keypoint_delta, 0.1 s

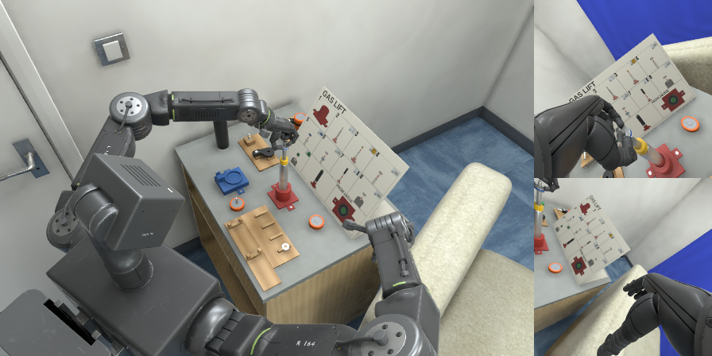R 260 819 494, 0 100 0, 56 0 83, 81, tips 13 -10 103, 18 89 104, 3 90 105, -11 90 102, -24 88 86. L 46 877 856, 7 99 -11, -88 1 -47, 9, tips 15 -23 91, 15 -53 92, 5 -37 56, -8 -35 50, -18 -34 45. Base. Camera 1865, -1 77 64, 100 1 0

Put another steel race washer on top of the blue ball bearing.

R500500500500500500500500500 L500500500504501501497501497t500499500i500501499m500500501r500500500l500500500 B500500500
